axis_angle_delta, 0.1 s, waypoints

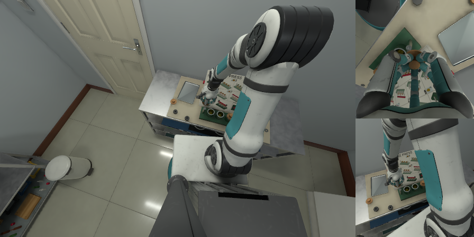R 477 11 187, 0 1 -100, 95 -33 0, 20, tips 0 -19 146, 17 -5 146, 10 14 147, -11 14 147, -18 -6 146. Base. Camera 1 191 919, 40 2 -92, 6 -100 0

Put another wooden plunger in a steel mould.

position: -3.4 -9.2 1.0; rotation: -0.10 0.09 0.99 3.8; gripper: 0.5; thumb: 0.0 1.2 -0.7; index: -1.7 0.6 -1.0; middle: -1.0 -1.6 -1.0; ring: 1.1 -1.5 -1.0; little: 1.7 0.7 -1.0
base: 0.0 -0.1 0.0
